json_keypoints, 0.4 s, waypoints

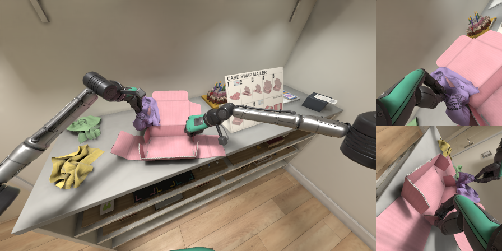R 578 -82 52, 43 -2 -90, 5 100 1, 0, tips 13 40 124, 23 51 124, 6 51 124, -10 43 56, -22 42 51. L 646 162 169, 22 1 -97, -95 23 -21, 0, tips 14 -39 124, 24 -47 125, 6 -48 126, -10 -43 56, -22 -42 51. Base. Head -6 33. Camera 148 -9 489, 75 -9 -66, -10 -99 1
{"right": {"points": [526.9, -80.0, 160.5, 577.8, -92.0, 52.0, 578.9, -72.0, 52.2], "thumb": [13.2, 39.7, 123.6], "index": [22.6, 50.6, 124.4], "middle": [5.8, 51.4, 123.8], "ring": [-9.9, 42.8, 55.6], "little": [-22.1, 42.1, 50.8]}, "left": {"points": [619.4, 160.1, 285.8, 636.5, 164.0, 166.7, 655.5, 159.5, 170.9], "thumb": [14.3, -39.4, 124.4], "index": [24.3, -47.4, 124.8], "middle": [6.0, -48.2, 125.7], "ring": [-10.5, -43.0, 55.8], "little": [-22.1, -42.0, 51.2]}, "base": [0.0, 0.0, 0.000], "head": [-0.102, 0.579]}

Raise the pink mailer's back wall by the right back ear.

{"right": {"points": [529.1, -81.2, 151.0, 578.1, -93.8, 41.7, 579.2, -73.8, 41.7], "thumb": [19.4, 78.7, 100.6], "index": [18.6, 33.5, 115.0], "middle": [4.5, 33.4, 113.8], "ring": [-10.0, 43.0, 55.2], "little": [-21.8, 42.2, 51.0]}, "left": {"points": [657.7, 136.7, 292.7, 683.6, 127.0, 175.5, 701.3, 120.0, 181.7], "thumb": [21.3, -82.4, 99.4], "index": [16.4, -27.9, 114.3], "middle": [3.4, -26.5, 111.2], "ring": [-10.2, -42.7, 55.7], "little": [-21.4, -41.1, 51.8]}, "head": [-0.099, 0.579]}
